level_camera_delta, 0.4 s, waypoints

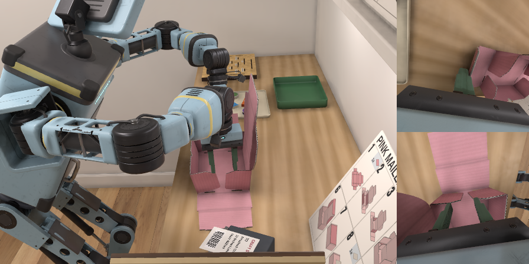R 15 680 1023, 3 100 -1, -100 3 -7, 51. L 22 699 1354, 2 95 -31, 3 -31 -95, 0. Base. Camera 764, -4 48 88, 100 8 0

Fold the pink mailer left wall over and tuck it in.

R497513499500500503493 L500500496498501500500
